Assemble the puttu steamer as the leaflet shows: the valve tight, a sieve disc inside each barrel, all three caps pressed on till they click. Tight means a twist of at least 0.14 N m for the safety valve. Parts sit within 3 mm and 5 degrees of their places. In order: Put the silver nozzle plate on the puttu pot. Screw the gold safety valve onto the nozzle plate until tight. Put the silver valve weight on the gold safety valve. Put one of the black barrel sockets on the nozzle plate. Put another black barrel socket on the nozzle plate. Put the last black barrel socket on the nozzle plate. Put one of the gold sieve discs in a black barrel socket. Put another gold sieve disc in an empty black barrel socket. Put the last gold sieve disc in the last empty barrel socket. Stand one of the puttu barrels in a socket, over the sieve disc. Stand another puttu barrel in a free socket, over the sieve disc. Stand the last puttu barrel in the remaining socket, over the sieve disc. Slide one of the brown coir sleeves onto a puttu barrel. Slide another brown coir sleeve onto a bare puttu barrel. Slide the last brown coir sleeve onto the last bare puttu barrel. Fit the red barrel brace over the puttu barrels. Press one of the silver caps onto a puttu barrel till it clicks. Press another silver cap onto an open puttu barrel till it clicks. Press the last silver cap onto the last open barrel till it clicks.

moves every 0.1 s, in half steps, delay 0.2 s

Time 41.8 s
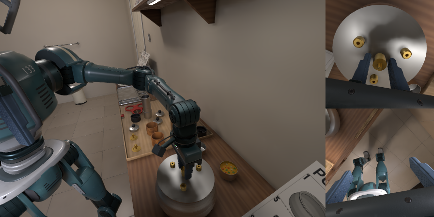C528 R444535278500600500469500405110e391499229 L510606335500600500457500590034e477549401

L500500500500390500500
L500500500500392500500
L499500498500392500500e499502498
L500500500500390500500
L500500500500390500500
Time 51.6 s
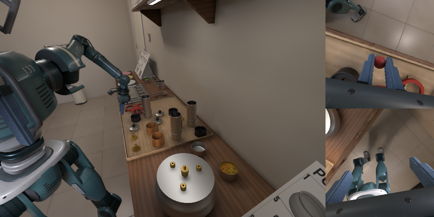C528 R444535278500600500469500405110e391499229 L421622470475596489458500591021e383518476

L544480399e544514513
L546482398e555520515
L546482400e562528514
L548482399e572536512
L548480399e585542507
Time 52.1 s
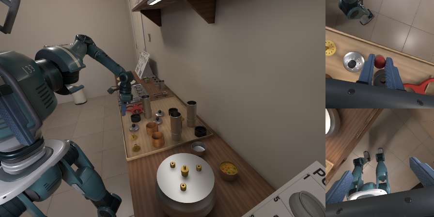C528 R444534278500600500469500405110e391499229 L432613445475596489458500591021e388517477

L551480400500500500500e594544504
L553482401e602550496
L554484403
L557482404
L557482404
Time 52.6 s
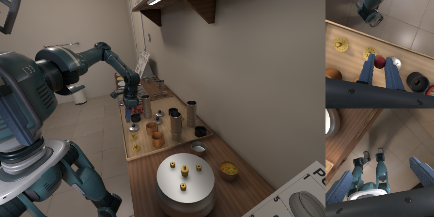C528 R444535278500600500469500405110e391499229 L446608419475596489458500591021e411529479

L557482406
L558482408
L560482407499500498500
L562482407
L563482408e583516422
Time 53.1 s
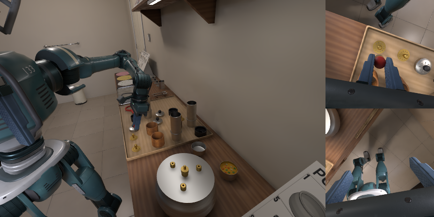C528 R444535278500600500469500405110e391499229 L462603394474596489458500591021e441540468

L563482410e576508416
L566482411e567504415
L566482411
L567482413
L569482413
